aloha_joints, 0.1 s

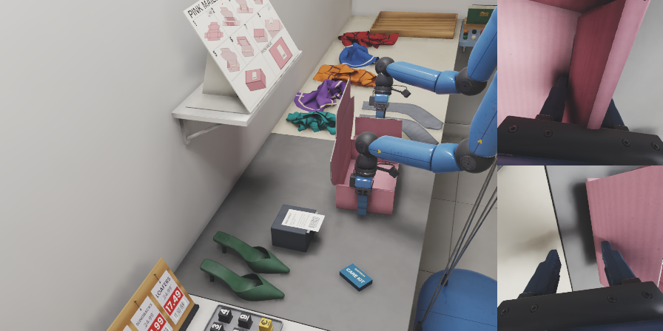R joints 22 11 82 23 -102 -22, 466 -281 89, -2 41 -91, -5 91 42, 60. L joints -18 6 78 -10 -89 22, 444 135 20, -1 19 -98, -6 98 19, 38. Torso joints 819. Base. Camera 227 1423 1076, 35 -75 -56, -93 -37 -9
[-0.319, 0.109, 1.362, -0.177, -1.545, 0.387, 0.40, 0.379, 0.188, 1.427, 0.395, -1.788, -0.379, 0.64, 0.819, 0.000, 0.000, 0.000]

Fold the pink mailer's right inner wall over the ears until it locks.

[-0.316, 0.118, 1.312, -0.181, -1.514, 0.391, 0.40, 0.313, 0.161, 1.497, 0.462, -1.818, -0.286, 0.64, 0.818, 0.000, 0.000, 0.000]
